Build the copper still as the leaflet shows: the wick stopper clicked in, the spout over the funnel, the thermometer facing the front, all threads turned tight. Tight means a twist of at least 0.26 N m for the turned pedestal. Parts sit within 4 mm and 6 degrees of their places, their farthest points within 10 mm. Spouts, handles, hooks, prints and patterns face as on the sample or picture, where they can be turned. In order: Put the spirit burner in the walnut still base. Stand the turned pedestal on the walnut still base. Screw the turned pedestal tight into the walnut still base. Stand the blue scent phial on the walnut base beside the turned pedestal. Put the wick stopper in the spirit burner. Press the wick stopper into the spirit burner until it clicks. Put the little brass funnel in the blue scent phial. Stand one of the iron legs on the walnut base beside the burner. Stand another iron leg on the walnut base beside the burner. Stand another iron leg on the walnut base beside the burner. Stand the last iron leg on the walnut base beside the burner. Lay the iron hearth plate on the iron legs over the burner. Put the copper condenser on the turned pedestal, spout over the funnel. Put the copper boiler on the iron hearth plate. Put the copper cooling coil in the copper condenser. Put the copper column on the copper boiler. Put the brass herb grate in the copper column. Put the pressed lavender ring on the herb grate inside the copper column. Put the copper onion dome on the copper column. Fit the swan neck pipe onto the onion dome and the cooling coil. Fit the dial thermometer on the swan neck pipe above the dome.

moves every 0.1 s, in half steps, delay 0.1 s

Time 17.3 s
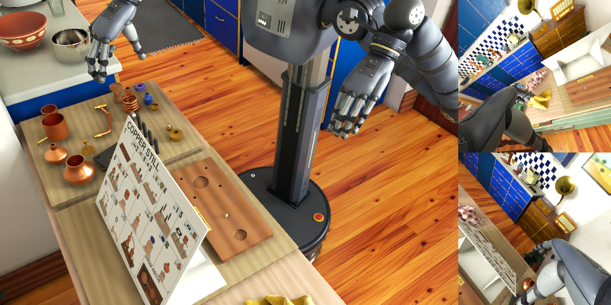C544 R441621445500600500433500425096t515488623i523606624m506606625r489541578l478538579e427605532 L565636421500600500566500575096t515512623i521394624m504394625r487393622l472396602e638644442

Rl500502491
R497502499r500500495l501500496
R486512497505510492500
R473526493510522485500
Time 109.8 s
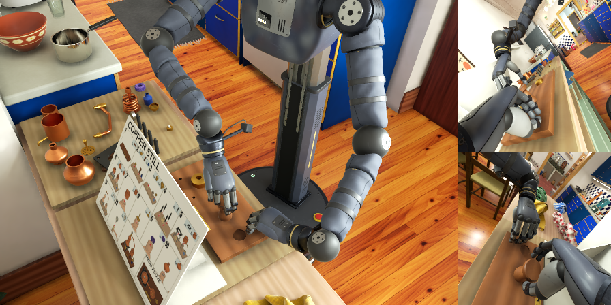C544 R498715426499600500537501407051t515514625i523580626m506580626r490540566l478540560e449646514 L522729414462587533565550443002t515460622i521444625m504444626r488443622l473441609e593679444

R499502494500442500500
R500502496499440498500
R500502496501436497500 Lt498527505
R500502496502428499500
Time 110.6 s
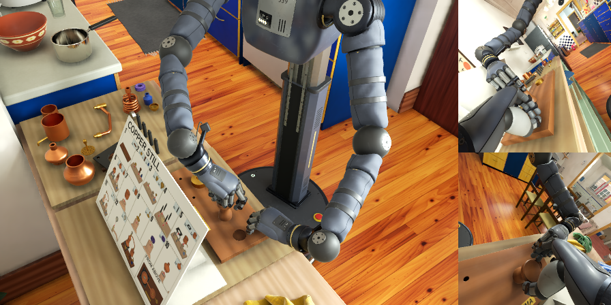C544 R498715426501600501595500468051t515514625i523580626m506580626r490540566l478540560e462648505 L522729414462586533565550443000t515459622i521444625m504444626r488443622l473441609e593679444

hold
Rt500503500i500496500m500496500
R500502496500502500500t500505500i500494500m500495500
R498502497500504500500t500505500i500494500m500495500 Lt498525505
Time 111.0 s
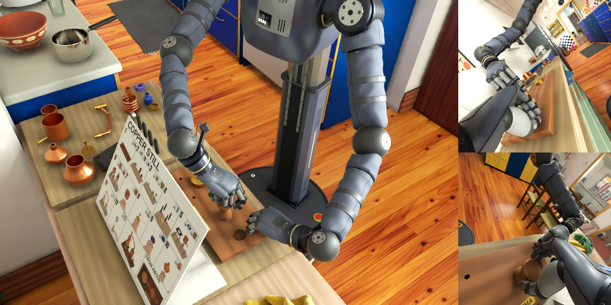C544 R498715426500600501595500468048t515515625i523578626m506578626r490540566l478540560e463648505 L522729414462587533565550443001t515460622i521444625m504444626r488443622l473441609e593679444

R499502498500506500500t500499500i500493500m500495500
R501502497500516500500i500493500m500495500e480496510
R498504497500528500500i500499500m500495500
R496504498500540500500i500501499m500494500 Lt498526504
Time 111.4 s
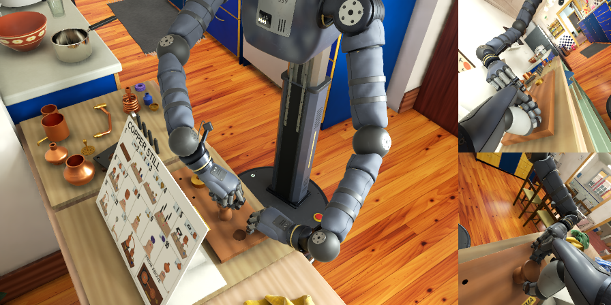C544 R499715426500600500592500460043t514514625i524571626m506572626r490540566l478540560e460648506 L522729414462587533565550443000t515459623i521444625m504444626r488443622l473441609e593678444

R495504499500548500500t502515498i499490498m500494498r500500499l501500499 Lt498527504
R496504498500554500500t503529494i498483496m500488495r500500497l500500497
R496504498502554499500t504539488i498478494m499482492l501500497 Lt498528504
R497502499502554499500r500500497e474470507
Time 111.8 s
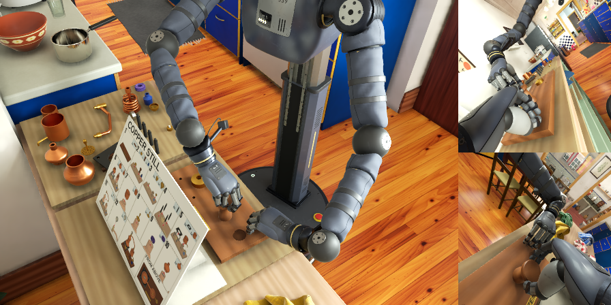C544 R498715426500600500571500430039t513516624i524570626m506570625r490540564l479540558e452647511 L522729414462587533565550443000t515459623i521444625m504444626r488443622l473441609e593678444

R497502499501554502500t505537489r500500497l501501498 Lt498529503
R497504499501554502500l500500498
R499504498500554500500r500500497l500500498
R499502498500554500500t506536489l500500498 L500524504t497529504
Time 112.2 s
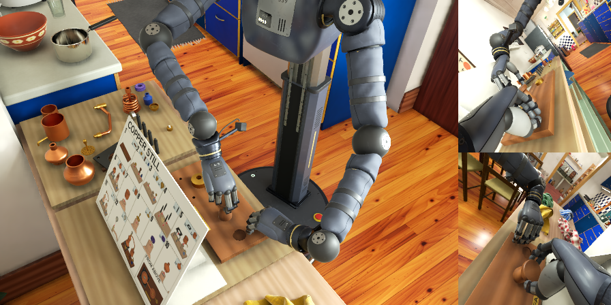C544 R498715426500600500538500408038t513517624i525570626m505571625r490540561l479540555e448642512 L522729414462586533565550443001t516460622i521444625m504444626r488443622l473441609e593678444

R500502500501556502500r500501497l500501498 L500524504
R499502498501556502500 Lt497529505
R501502497500554500500i496478493r500501498l500501498
R502502499500554500500e527518486 Lt497528505
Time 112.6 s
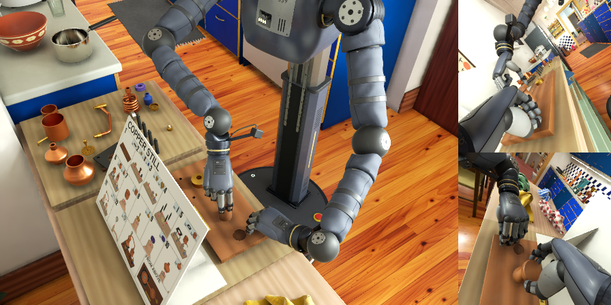C544 R498715426500600500498500400038t514517624i525570626m505571625r490541558l479541553e450646512 L522729414462586533565550443001t516460623i521444625m504444626r488443622l473441609e593678444

R502502499501556502500e533528489 Lt497528504
R502502499503554501500r499501499l500501499e542546496
R502502499503554501500
R500502500501556502500 L500524504
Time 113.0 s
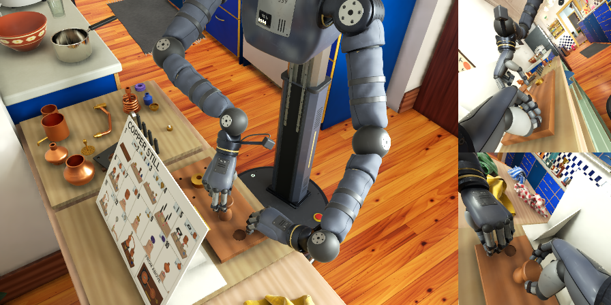C544 R498715425501600500460500409038t511517624i524571626m505571625r490542556l478542551e456652511 L522729414462587533565550443000t516459623i521444625m504444626r488443622l473441609e593678444

R502502499501556502500 Lt496529504
R502502499503556501500t510535489r500501499
R500502500503554501500
R501502502503542501500t515535489m500480492
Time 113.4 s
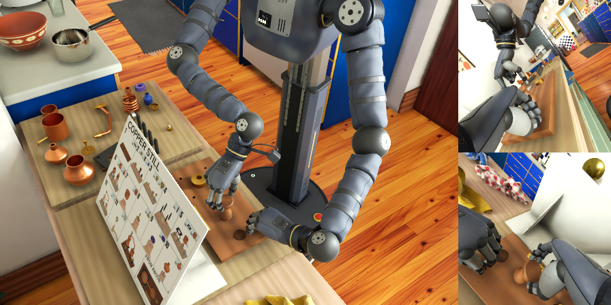C544 R498715425500600500427500431038t506518624i524570626m506573626r490542556l478542551e466656508 L522729414462587533565550443001t516459623i521444625m504444626r488443622l473441609e593678444

R499502498500480500500
Rt520535489m499478491
R497500499502490499500
R501502497m498480492 L500524504
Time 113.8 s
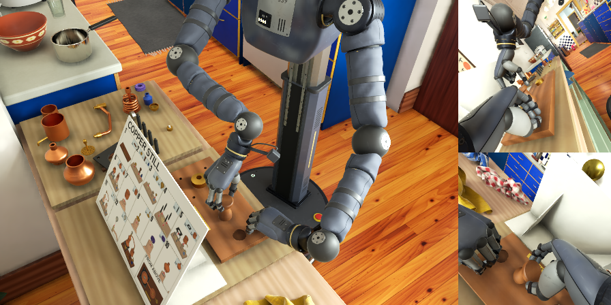C544 R498715425500600499431499428038t510517624i524569626m507572625r490543556l478542551e466657508 L522729414462587533565550443001t516460623i521444625m504444626r488443622l473441609e593678444

hold
Rt508519497i498489498m499490497 Lt495528504
R501500502503502501500t501500500i501500500m501500500
Rt500498500i500501500m501501500
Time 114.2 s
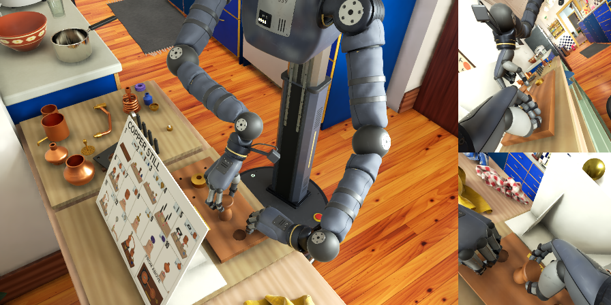C544 R498715425500600499431500428039t510517624i525570626m506573625r490543556l478542551e466657508 L522729414462587533565550443002t516460623i521444625m504444626r488443622l473441609e593678444

R502502499503500501500t501497500i499502500m501502500
R502502499503488501500t501496500i499502500m500502500e488490500
R499502498503472501500t502494500i499508499m500505499r500499502l500499501
R498504497502456499500t503498500i499507499m499505499r500498506l501498505
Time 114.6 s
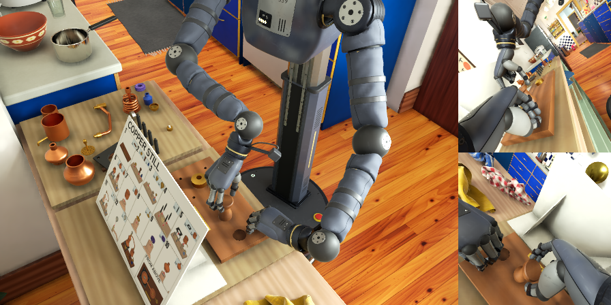C544 R498715426499600501436500423048t511513624i525575626m507577626r490543556l478542551e466656508 L522729414462586533565550443001t515460623i521444625m504444626r488443622l473441609e593678444

R498504497500442500500t503501500r500499504l500499503
R496502498500434500500i500501500m499500500r500499503l501498505
R496502498501432497500t502502500i500499500r500499505l500500503e453478519
R497502495501448497500m500498500 Lt497529504
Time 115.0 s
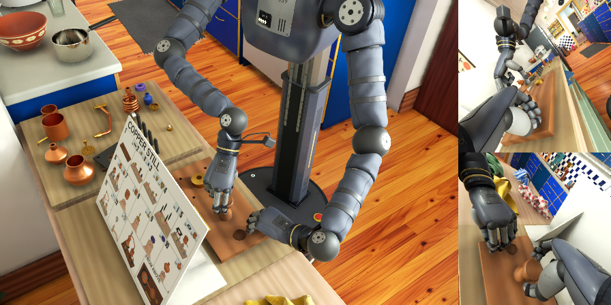C544 R498715426499600501475501403053t514513624i524581625m506581625r490541561l478540556e457654512 L522729414462587533565550443002t515460623i521444625m504444626r488443622l473441609e593678444

R497502495499474498500i500499500r500500504l500500502
R500502496
hold
Rl501500501
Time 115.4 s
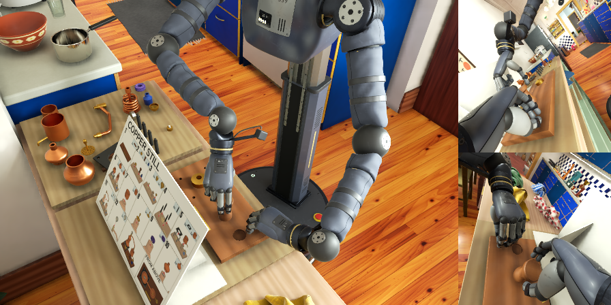C544 R498715426500600500493500400051t515514624i524580625m506579625r490540566l478540558e452651514 L522729414462587533565550443002t515460623i521444625m504444626r488443622l473441609e593678444

Rt500505500i500495500m500495500l501499501
R498504497502502499500
Ri500495500m500495500 Lt496530503
R498502497501504502500t500499500i500495500m500500501
R498502497501510502500i500495500
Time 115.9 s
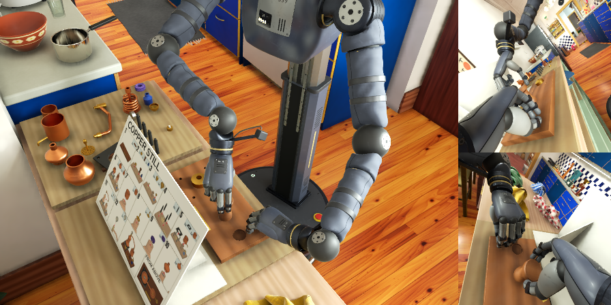C544 R498715426500600501492501400043t515517624i524575625m506576625r490540566l479539559e452652514 L522729414462587533565550443002t515460623i521444625m504444626r488443622l473441609e593678444

R500504496500520500500t501506500i499497500m500496499
R498504497500530500500t502521497i498491498m499489497r500500498l500501498
R498502497500540500500t503533491i498484496m499484494r500500497l500500497
R497504495500546500500t505535489i498482495m499482494r500500497l501500497e528508485
